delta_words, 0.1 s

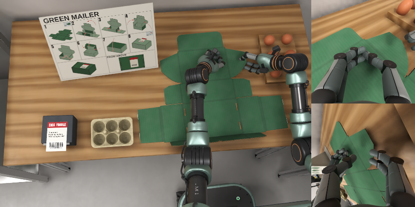R 377 1273 563, -52 78 35, 69 63 -37, 29, tips 0 -24 145, 12 23 147, -12 22 146. L 263 1298 605, 47 61 64, 81 1 -59, 0, tips 0 7 144, 12 -2 146, -12 -1 144. Base. Camera 1322, 0 96 29, 100 0 0

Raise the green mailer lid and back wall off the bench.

R right 6 down 21 near 1 tipnear 4 cw 1 open 1t500500500i500500500m500500500 L left 1 down 10 near 3 tipnear 1t500499500i500501500m500498502 B500500500
